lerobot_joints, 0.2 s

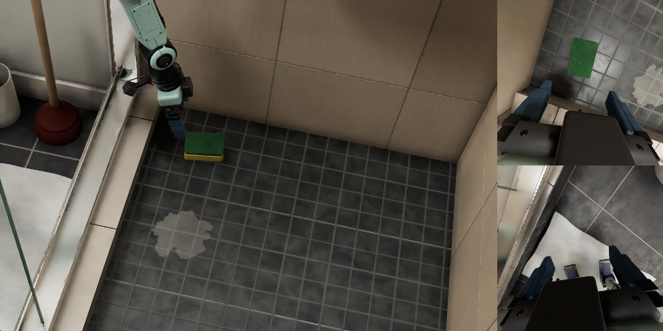R joints -39 67 -27 102 1 10 25, 298 0 313, 0 0 -100, 0 -100 0, 94. L joints 65 60 6 81 18 2 -27, 149 613 237, 13 19 -97, 84 -54 0, 94. Torso joints 17. Camera 1151 -13 1766, -43 37 -82, 55 83 8
{"right_j1.pos": -38.9, "right_j2.pos": 66.6, "right_j3.pos": -26.6, "right_j4.pos": 102.2, "right_j5.pos": 0.9, "right_j6.pos": 10.1, "right_j7.pos": 25.0, "right_grip.pos": 100, "left_j1.pos": 65.4, "left_j2.pos": 60.0, "left_j3.pos": 6.3, "left_j4.pos": 81.0, "left_j5.pos": 18.0, "left_j6.pos": 2.0, "left_j7.pos": -27.2, "left_grip.pos": 100, "t1.pos": 17.4}

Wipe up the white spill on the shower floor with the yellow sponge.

{"done": true}
